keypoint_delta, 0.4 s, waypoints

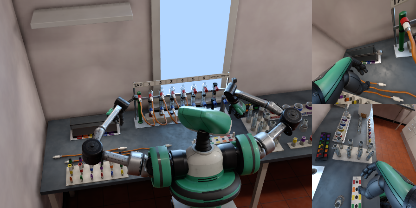R 426 1285 1536, -25 92 32, 93 32 -19, 29, tips 15 25 124, 24 69 125, 6 69 125, -10 40 66, -21 40 60. L -234 1310 1501, 9 100 -2, 66 -8 -75, 26, tips 15 -26 124, 24 -67 125, 6 -68 125, -10 -40 66, -21 -39 59. Base. Camera 1520, -1 62 79, 100 2 0

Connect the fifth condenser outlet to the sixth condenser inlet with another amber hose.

R500500500t500499501i500500500m500500500r500500500l500500500 L509614502467503488497498516t500500500i500499500m500500500r500500499l500500500 B500500500
